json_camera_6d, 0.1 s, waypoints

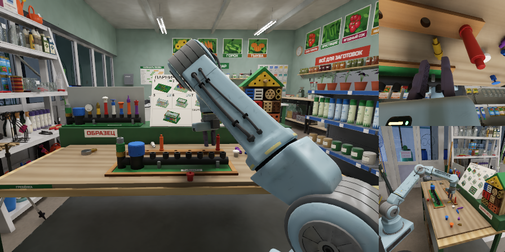R 93 68 815, 8 100 4, 90 -9 43, 22. Base. Camera 288, 0 -98 -18
{"arm": {"position": [0.093, 0.068, 0.815], "rotation": [-0.431, 0.000, 0.903, 0.899, -0.087, 0.429], "gripper": 0.022}, "base": [0.000, 0.000, 0.000]}

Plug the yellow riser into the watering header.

{"arm": {"position": [0.095, 0.082, 0.817], "rotation": [-0.368, 0.001, 0.930, 0.927, -0.069, 0.367], "gripper": 0.022}, "base": [0.000, 0.000, 0.000]}
